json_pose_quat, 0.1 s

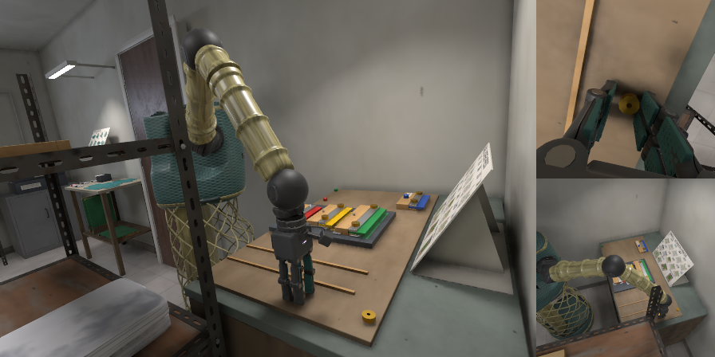R 503 -865 34, 0 0 -100, -47 -88 0, 35. Camera 563 -1425 404, -17 97 -19, 98 15 -12
{"arm": {"position": [0.503, -0.865, 0.034], "rotation": [0.002, 0.970, -0.244, 0.000], "gripper": 0.035}}

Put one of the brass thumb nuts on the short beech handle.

{"arm": {"position": [0.502, -0.867, 0.033]}}
